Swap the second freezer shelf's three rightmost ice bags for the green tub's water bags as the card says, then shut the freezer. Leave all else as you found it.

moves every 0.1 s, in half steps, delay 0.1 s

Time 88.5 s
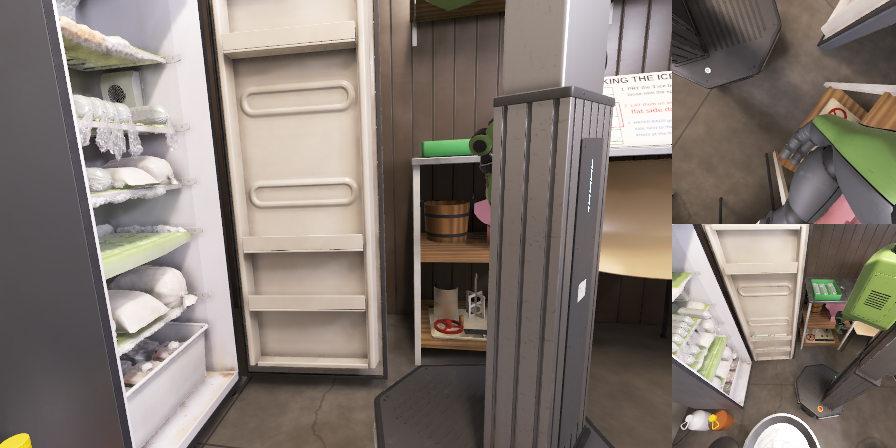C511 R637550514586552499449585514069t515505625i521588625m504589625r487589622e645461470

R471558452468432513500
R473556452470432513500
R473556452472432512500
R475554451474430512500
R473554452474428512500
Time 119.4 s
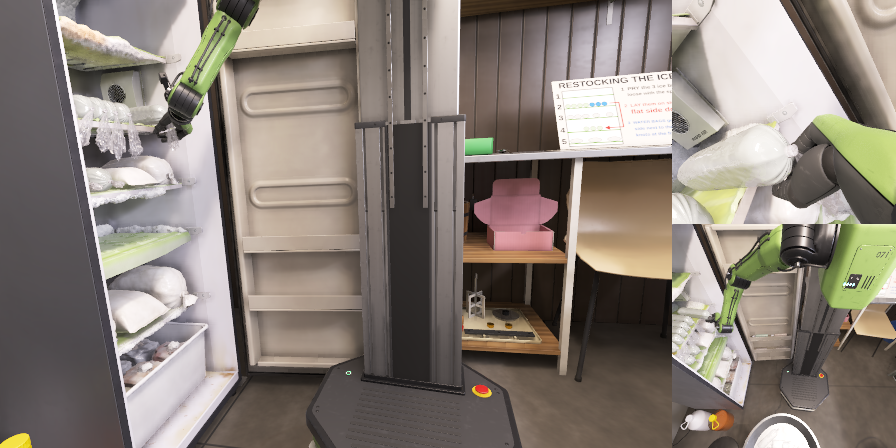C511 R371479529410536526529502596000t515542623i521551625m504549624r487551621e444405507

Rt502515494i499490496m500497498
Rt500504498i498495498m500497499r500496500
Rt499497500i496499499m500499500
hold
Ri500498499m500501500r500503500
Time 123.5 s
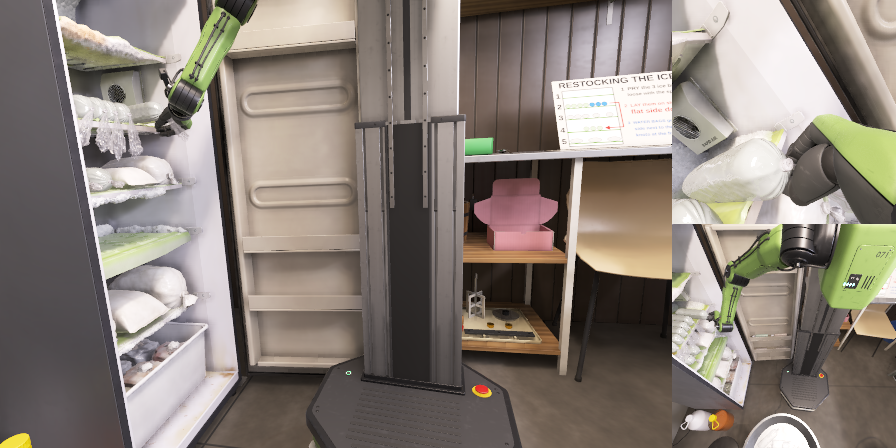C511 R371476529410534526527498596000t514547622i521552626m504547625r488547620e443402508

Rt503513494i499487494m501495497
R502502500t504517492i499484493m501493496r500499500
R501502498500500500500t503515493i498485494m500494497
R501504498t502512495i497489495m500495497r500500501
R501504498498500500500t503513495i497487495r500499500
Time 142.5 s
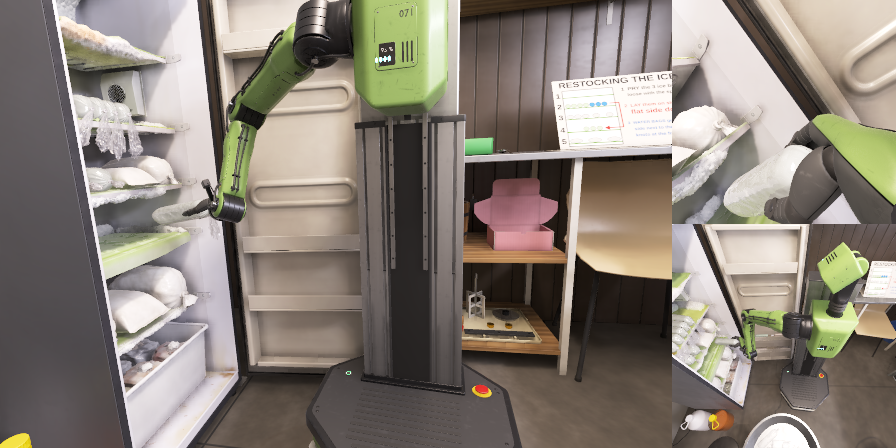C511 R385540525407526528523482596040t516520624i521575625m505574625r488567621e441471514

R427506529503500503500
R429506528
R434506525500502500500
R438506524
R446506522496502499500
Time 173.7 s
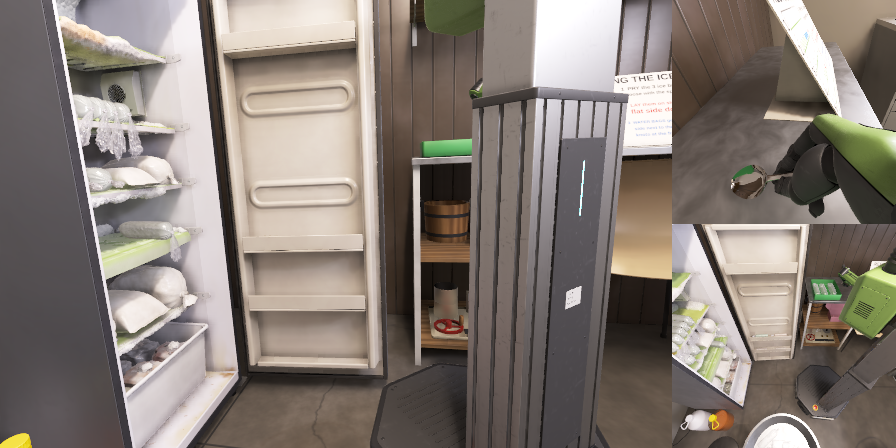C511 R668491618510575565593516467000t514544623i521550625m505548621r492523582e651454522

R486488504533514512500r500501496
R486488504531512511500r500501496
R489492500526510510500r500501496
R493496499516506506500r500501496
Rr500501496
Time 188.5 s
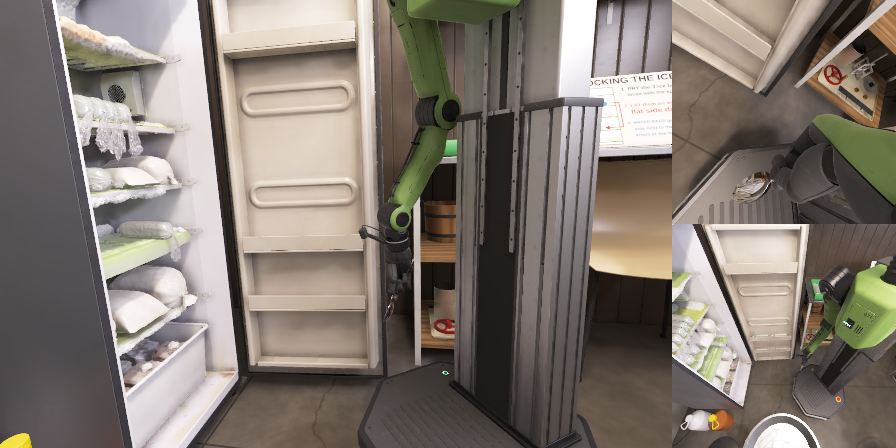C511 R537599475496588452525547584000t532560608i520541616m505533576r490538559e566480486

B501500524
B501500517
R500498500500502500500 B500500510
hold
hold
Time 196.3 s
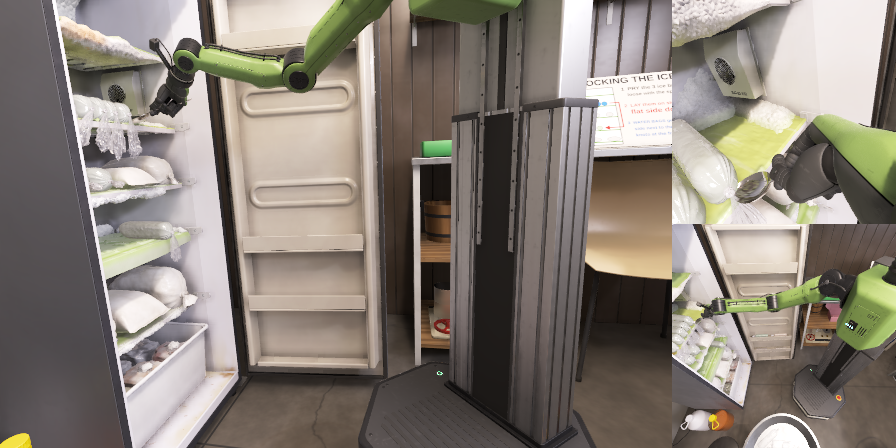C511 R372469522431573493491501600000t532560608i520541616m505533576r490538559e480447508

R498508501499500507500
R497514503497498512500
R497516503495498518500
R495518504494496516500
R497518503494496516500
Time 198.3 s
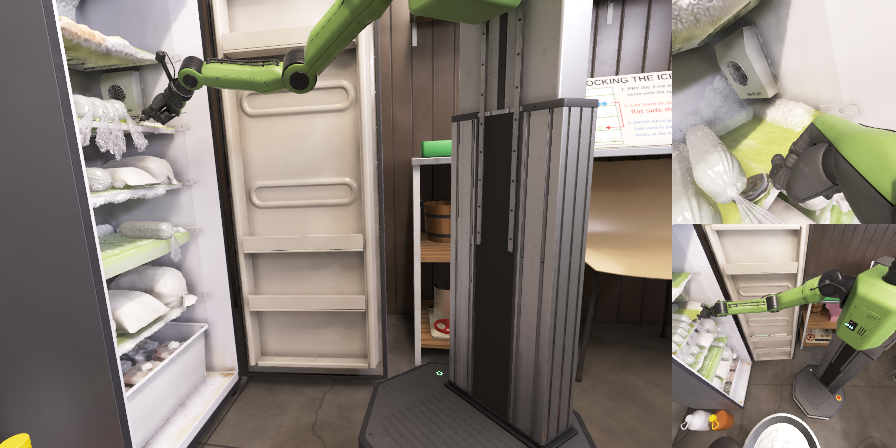C511 R363472524421559483481503598000t533560608i520542616m505534576r490538559e480447507

R479504507499498498500
R480504509
R480504509501498497500
R488504508
hold
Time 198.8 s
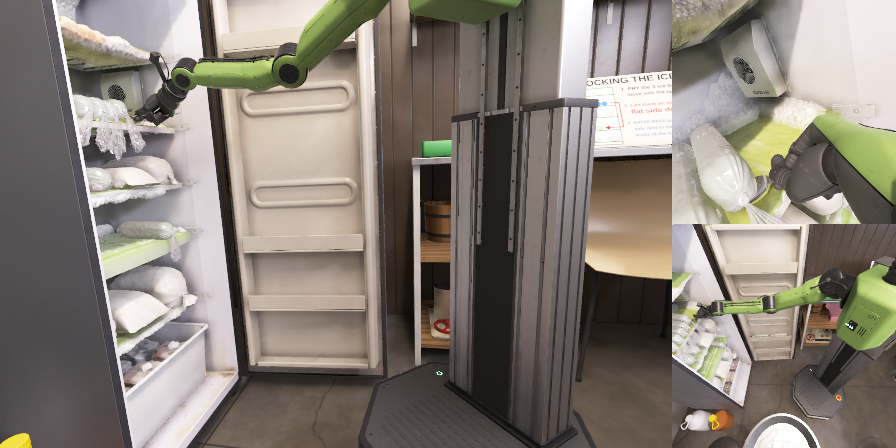C511 R358472525422560481479504598000t533559609i520541616m505534577r490538559e475444503

hold
R509502511500504500500
R517502519500506500500
R521502523500508500500
R522502521500508500500
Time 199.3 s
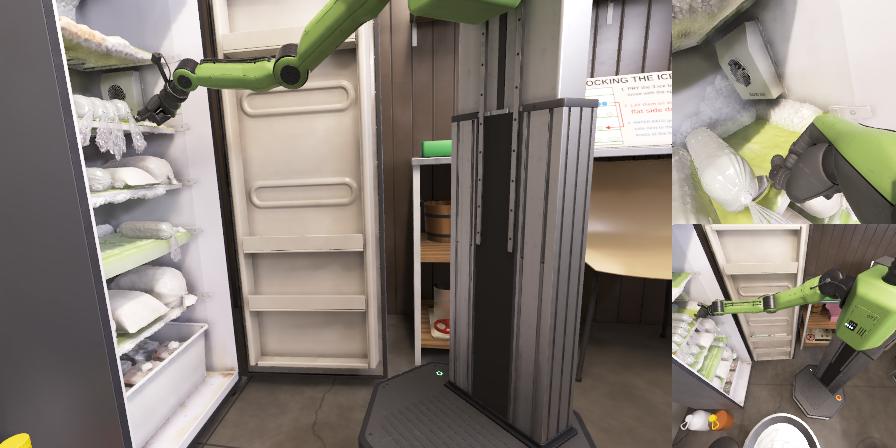C511 R360472527421559483482504598000t533559609i520541616m505534577r490538559e477445505

R524502520500506500500
R523502518503506501500
R523500518503506501500
R525500517503506501500
R525500517503506501500
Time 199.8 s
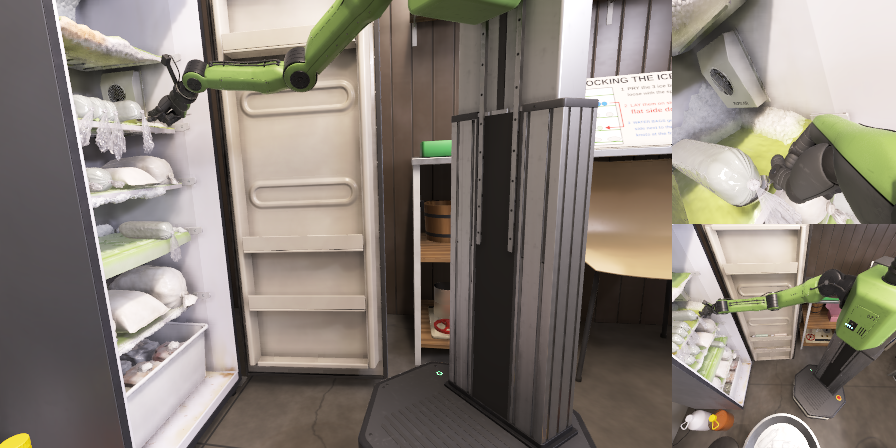C511 R366472532419558488487503599000t533559609i520542617m505534577r490538559e482446512

R524500515503506501500
R523500518
R523500516503504501500
R524500515503504501500
R525500517503504501500
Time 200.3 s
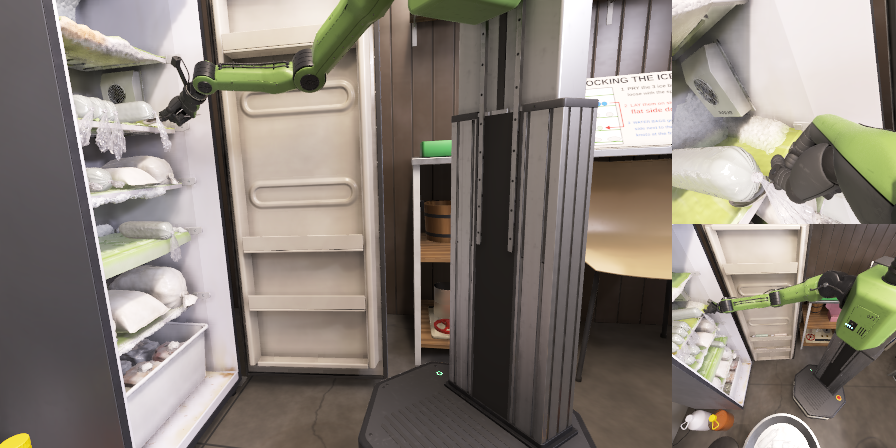C511 R372472536418557493491501600000t533559609i520542617m505534577r490538559e488445518

R525500517503504501500
R524500515503504501500
R525500511503504501500
R526498504503504501500
R525496497500508500500
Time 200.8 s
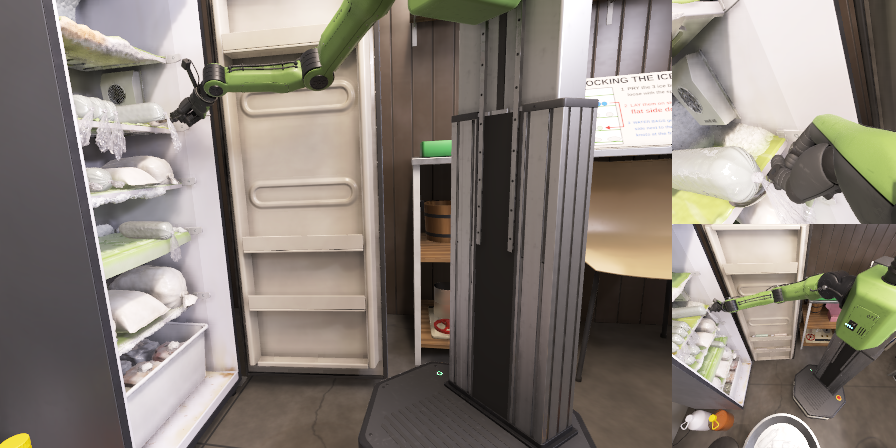C511 R379472540418557497495498600000t533559609i520542617m505534577r490538559e493443524

R525496491497512499500
R525496487496514500500
R526494484496514500500
R524494485496514500500
R525496487496514500500
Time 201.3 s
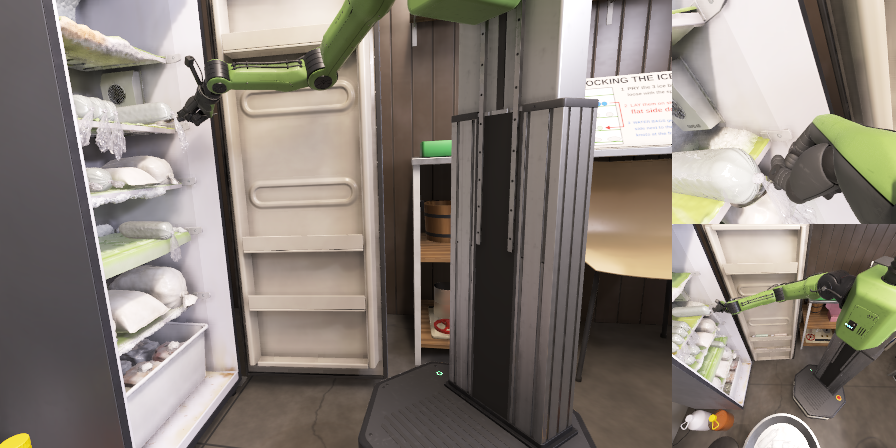C511 R385472538418557505507501600000t533559609i520542617m505534577r490538559e494443526

R523498488496514500500
R522498490496512500500
R515498493m500500498
R507500497500502500500i500499500
R503502501
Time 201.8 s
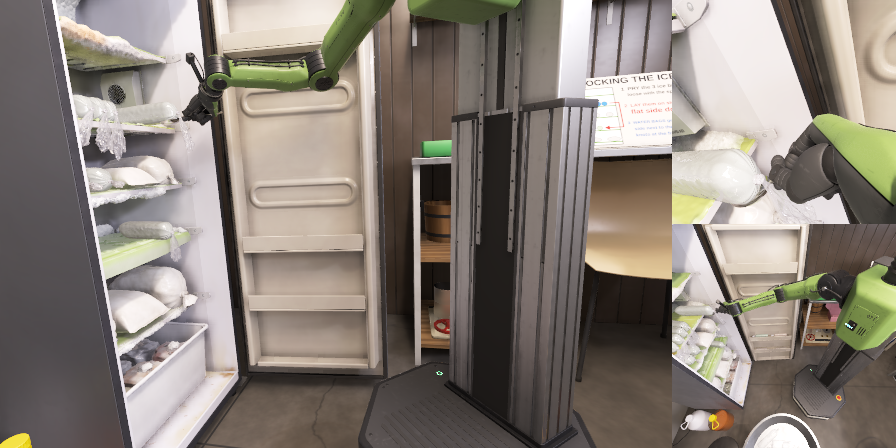C511 R389472536419558510515504599000t533559609i520542617m505534577r490538559e495444525

R501504502502498499500
hold
R502502499
R500502500500498500500
R500502500
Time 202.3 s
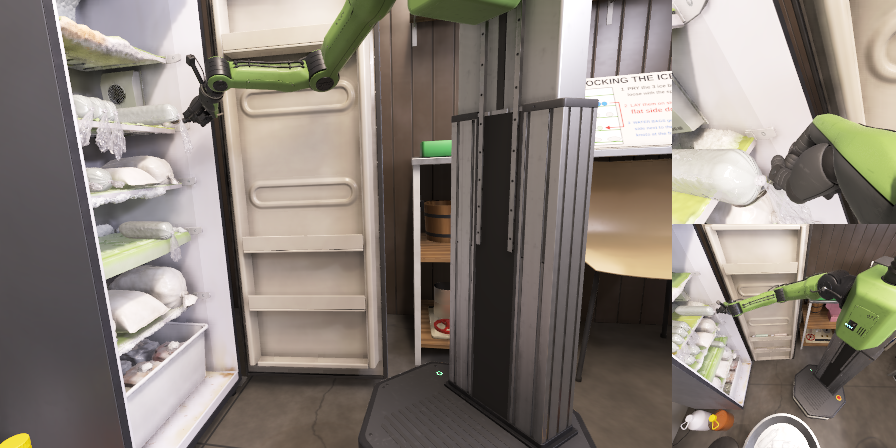C511 R389474536420559509513503599000t533559609i520542617m504534577r490538559e495444525

R502500499
R502502499
Ri500499500
R503502501502498499500m500500498
R503504501
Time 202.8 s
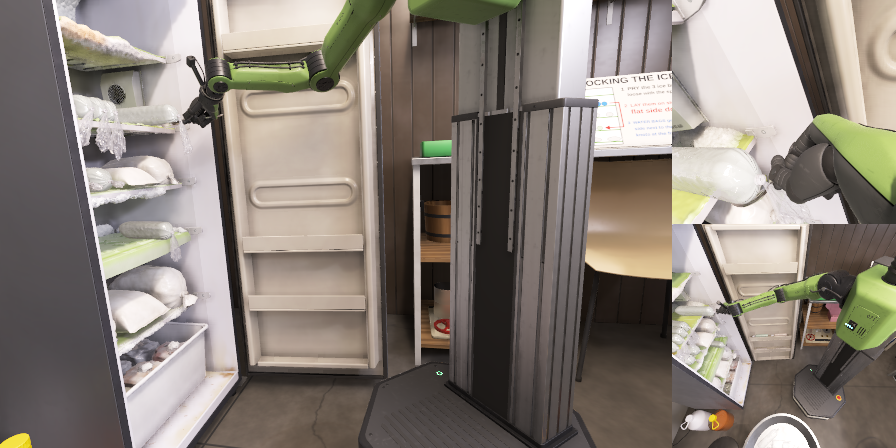C511 R389475536420559508512503599000t532559609i520542618m504534577r490538559e495444525

R500504500
R500504500
R500504500500500500500
hold
R500504500
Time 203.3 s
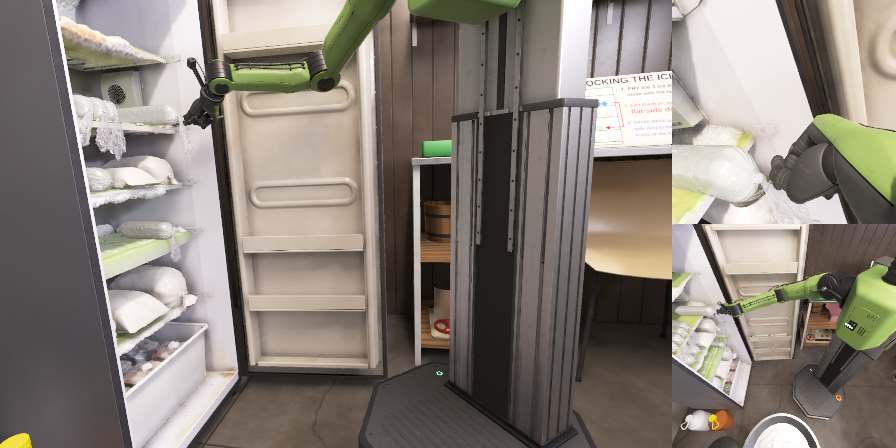C511 R389476536420560508512503599000t532559609i520542618m504534577r490538559e496444525

R500504500500498500500
R500504500
R500502500501500497500
R500502500501500497500
hold
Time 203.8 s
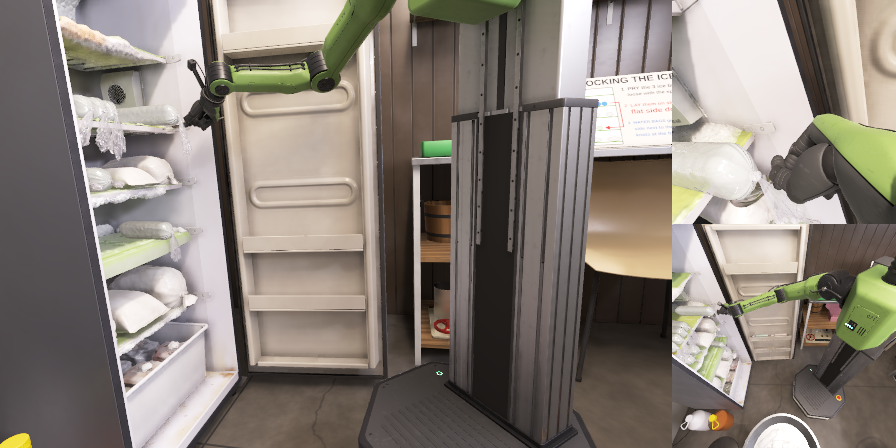C511 R389477537421560507511502599000t532559609i520542618m504534577r490538559e496445525

hold
hold
hold
R504508498498500501500
R506516499496502502500
R508522499496502500500
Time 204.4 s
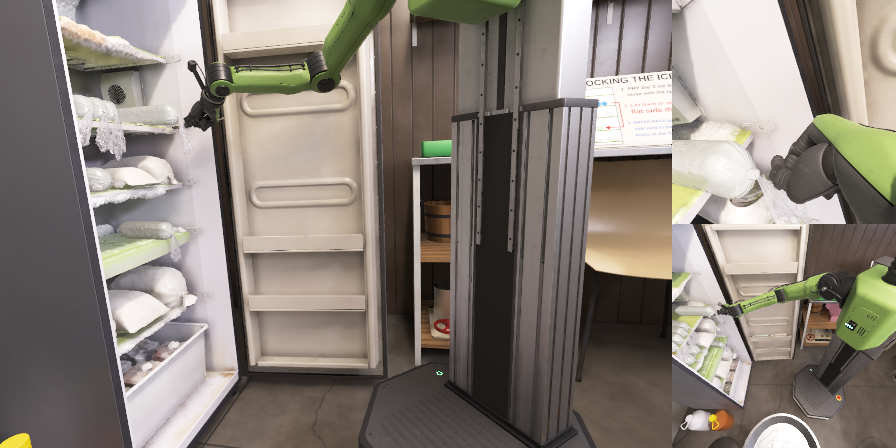C511 R390478537420560507511504599000t532559609i520542618m504534577r490538559e496445525

R508520499
R511522500496502500500
R513526499496502500500
R516532497495504498500
R517532494495504498500
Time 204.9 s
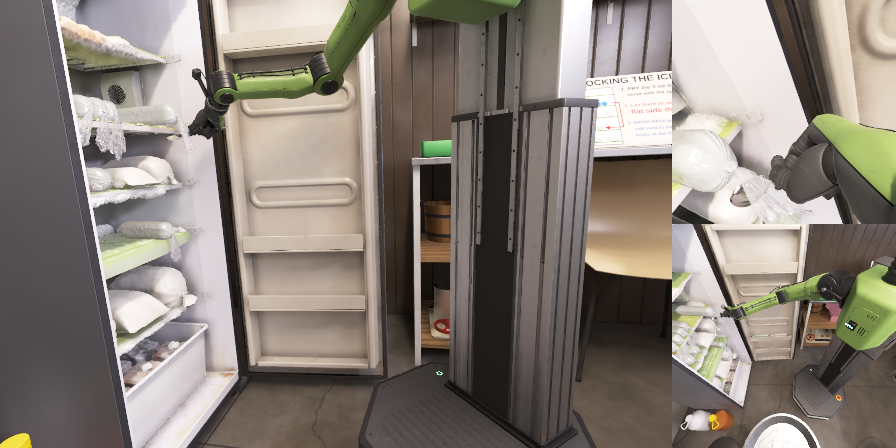C511 R392485537421561506513507599000t532559609i520542618m504534577r490538559e498447525

R526530489495506498500
R533526481495510498500
R543518470494516496500
R550510460496518495500i500494497
R554506454496518495500
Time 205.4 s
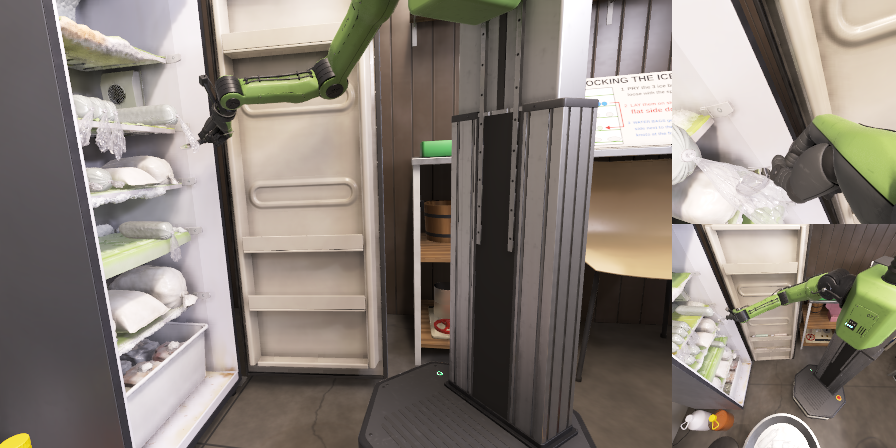C511 R402490534423563513525511596000t532562607i520548621m505535579r490537560e501450525

R555500456498516495500t491492506r500501498
R552494459498514496500r500502497
R552496464498512496500
R554496458498510495500
R555492451498506495500
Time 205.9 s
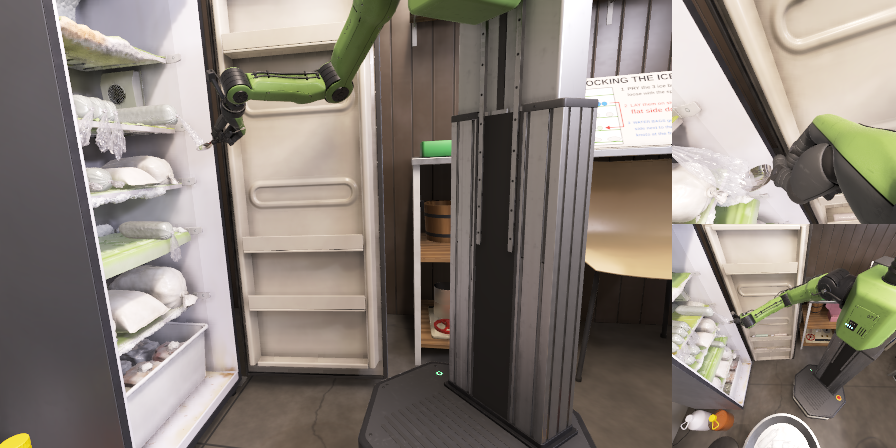C511 R417490522428567520537512592000t531560608i519547620m504534578r490537558e505453524

R551490449498502495500
R548490455498500495500
R531494471
R510498489
hold
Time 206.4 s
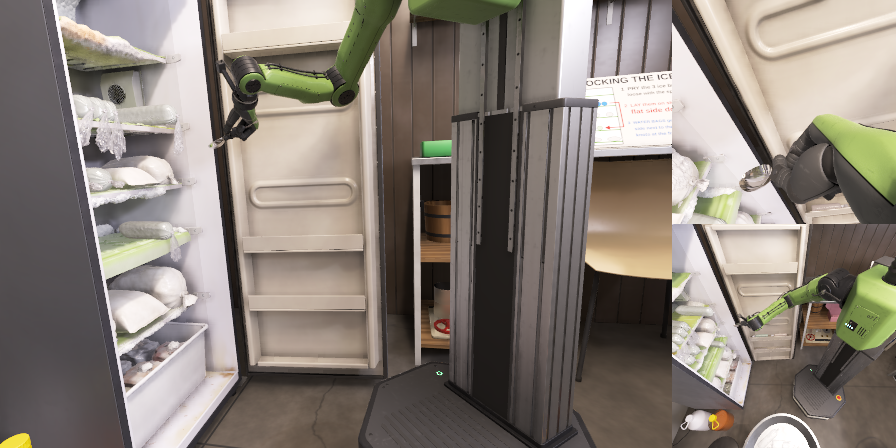C511 R425488515430569519538513592000t531560608i519547620m504534578r490537558e508455524

hold
hold
hold
hold
B500500505
B500500519
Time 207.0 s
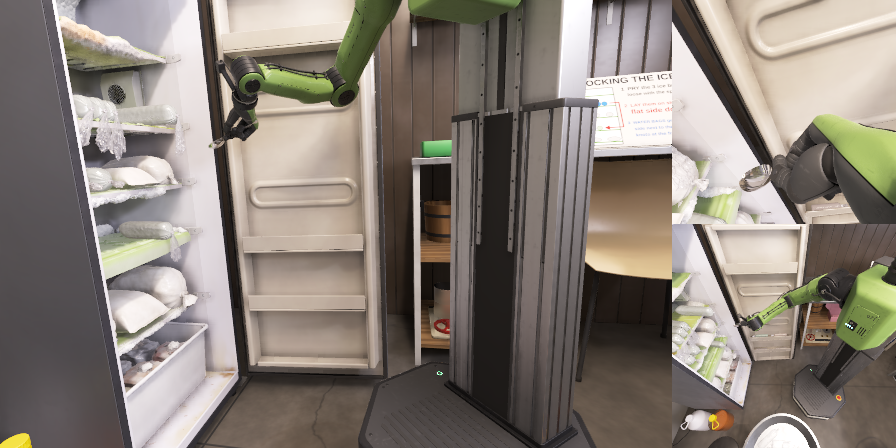C511 R425488514430569519538513592000t531560608i519547620m504534578r490537558e507455524

R498500496 B500500536
R498498494500500500500 B500500545
B500500541
R502500499 B500500524
hold
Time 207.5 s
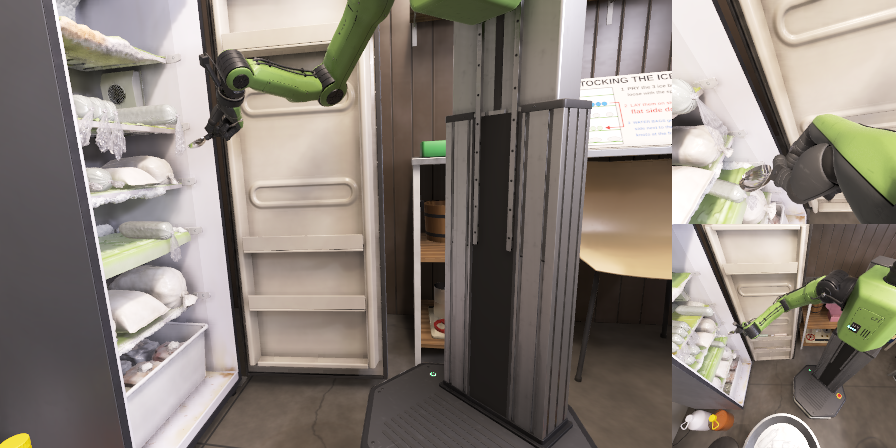C511 R416488495429569511527513596000t531560608i519547620m504534578r490537558e497455514

R504500505
hold
hold
hold
R483478507508492498500
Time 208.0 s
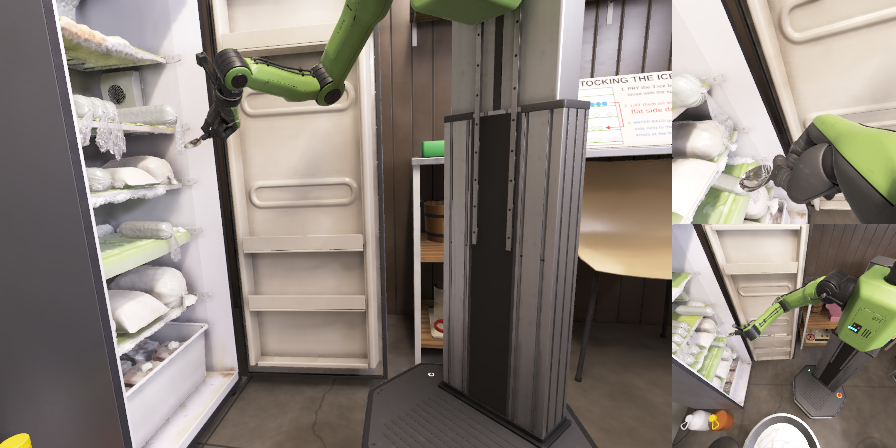C511 R416488495428569510526513596000t531560608i519547620m504534578r490537558e497455515

R467458516518484497500
R456446522522480495500
R456444522523480493500
R454442520525482492500
R454442520523482493500
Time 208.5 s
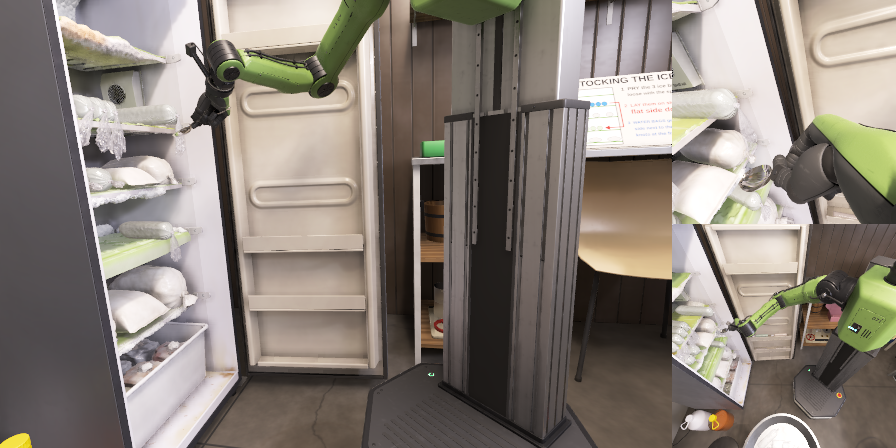C511 R407477500430570512512496599000t531560608i519547620m504534578r490537558e491447518

R451450519519484492500
R448460516513486494500
R447474512503492497500
R449484509498496499500
R450492507494498500500
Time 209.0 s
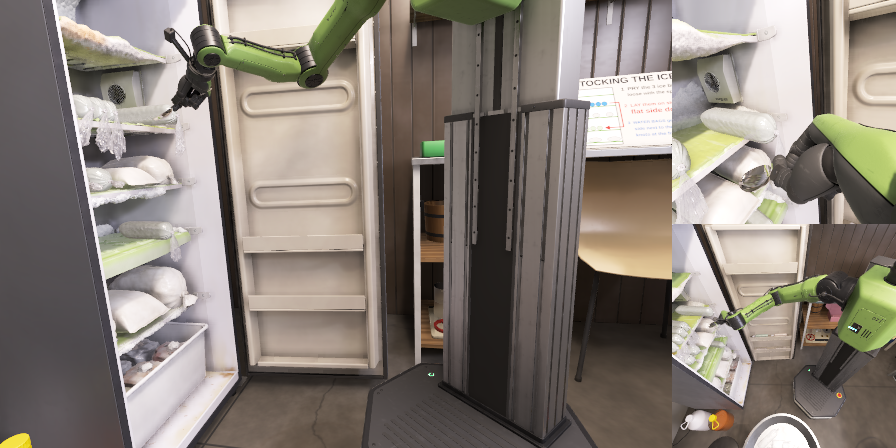C511 R394467504432573511501485599000t531560608i519547620m504534578r490537558e485443516

R448496508492498500500
R447498506490498501500
R451498504490498501500
R470498503
hold
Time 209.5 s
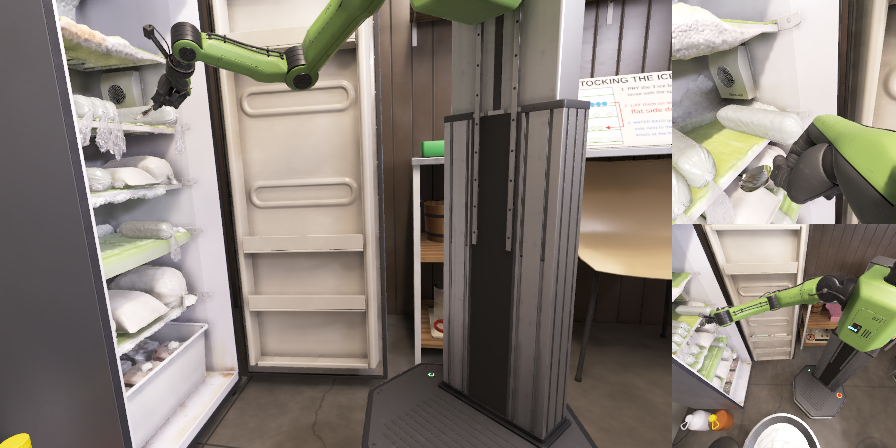C511 R381467505433574505499493600000t531560608i519547620m504534578r490537558e479445508

hold
hold
R492500500498500501500
R482500501496500501500
R477502501496498499500
